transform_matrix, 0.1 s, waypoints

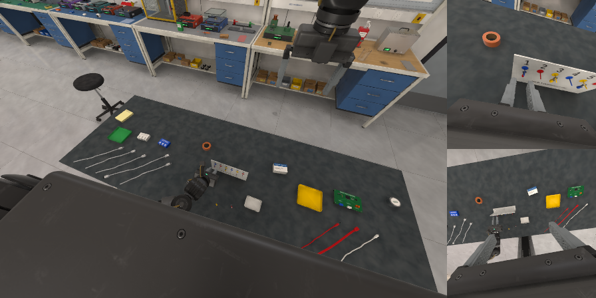R 521 -79 573, 0 0 -100, 0 -100 0, 110. L 442 176 66, 76 -7 -64, -9 -100 0, 22. Camera 118 20 807, 53 16 -83, 28 -96 0
right matrix: 1.000 0.000 0.000 0.521 0.000 -1.000 -0.001 -0.079 0.000 0.001 -1.000 0.573; gripper: 0.110
left matrix: 0.639 -0.090 0.764 0.442 -0.061 -0.996 -0.066 0.176 0.766 -0.004 -0.642 0.066; gripper: 0.022

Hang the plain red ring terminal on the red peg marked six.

right matrix: 1.000 0.000 0.000 0.520 0.000 -1.000 -0.001 -0.080 0.000 0.001 -1.000 0.573
left matrix: 0.638 -0.098 0.764 0.453 -0.066 -0.995 -0.073 0.175 0.768 -0.003 -0.641 0.064; gripper: 0.015
